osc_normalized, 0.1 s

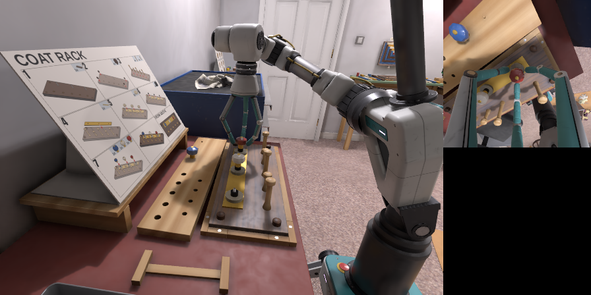R 507 -85 71, 0 0 -100, -91 -41 0, 42, tips 0 -27 200, 23 14 200, -24 13 200. Base. Camera 485 605 362, 11 -90 -42, -99 -13 3

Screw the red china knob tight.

[0.000, 0.002, 0.002, -0.002, -0.006, 0.330, 0.53, 0.000, 0.000, 0.000, 0.000, 0.000, 0.000, 0.000, 0.000, 0.000, 0.000, 0.000, 0.000]
